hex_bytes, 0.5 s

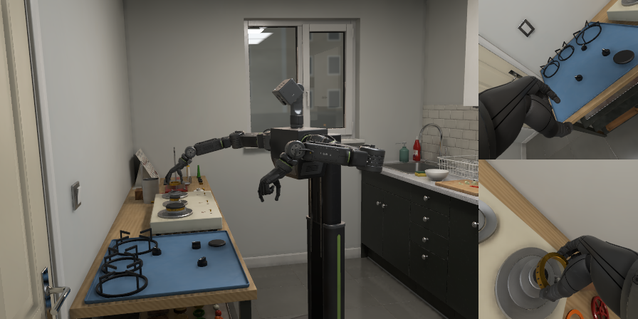R -394 450 2364, -1 100 0, -99 -1 -16, 65, tips 13 3 105, 18 79 106, 3 81 106, -10 77 102, -23 77 91. L 100 349 1460, 1 100 0, 99 -1 16, 26, tips 13 -13 104, 12 -66 105, 5 -37 63, -8 -34 56, -18 -33 50. Base. Camera 609, 0 14 99, 100 3 0

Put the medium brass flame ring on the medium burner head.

8418268BB8288318006338008008008008008008008008008008008008008008008068037FD800800800ADE800800800800800800800800800800800800800800800800800800
